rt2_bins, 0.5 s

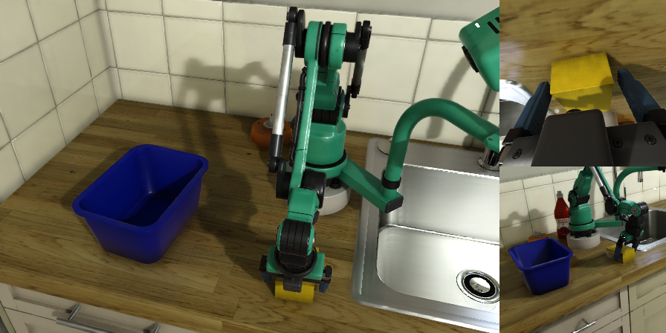R 190 184 32, -29 -30 -91, 72 -70 0, 76. Camera 504 546 587, -44 -69 -58, -84 53 0

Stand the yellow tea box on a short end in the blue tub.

0 127 127 121 128 128 128 54
